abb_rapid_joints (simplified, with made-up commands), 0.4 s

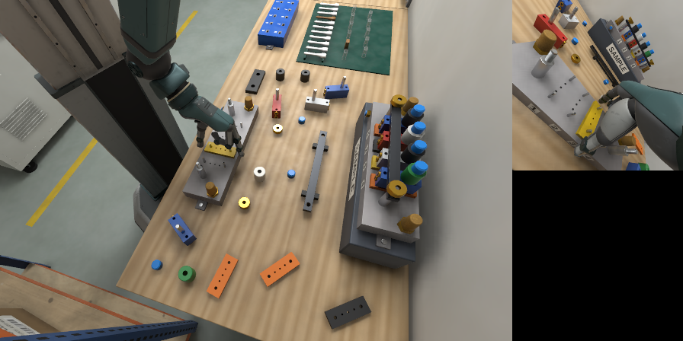R joints -12 82 128 -69 -19, 360 65 44, 8 -18 -98, 90 44 -1, 63, tips 15 -6 125, 15 101 125, 6 43 72. Torso joints 884. Base. Camera 679 -115 524, -37 34 -86, 73 68 -5
MoveAbsJ [-11.5,82.3,128.4,-68.5,-18.5], v10, fine, tool0;
g_MoveTo 63.0;
Set_thumb [15.0,-5.6,124.6];
Set_index [14.9,101.4,125.0];
Set_middle [5.9,43.3,71.6];
Set_torso [884.0];
Set_base [0.0,0.0,0.0];

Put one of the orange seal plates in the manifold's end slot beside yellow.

MoveAbsJ [-11.5,81.8,128.7,-68.4,-18.6], v10, fine, tool0;
g_MoveTo 65.2;
Set_thumb [15.2,-8.4,124.3];
Set_index [15.0,101.9,125.1];
Set_middle [5.9,43.3,74.1];
